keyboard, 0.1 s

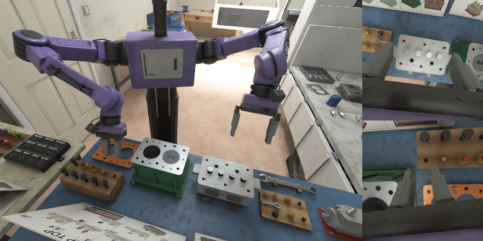R -242 514 399, -4 93 -38, -99 1 13, 31. L 225 361 360, -13 89 -44, -96 0 27, 94. Base. Camera 701, 2 65 76, 100 -3 0

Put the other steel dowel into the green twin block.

R> a12 f16 s4 e1
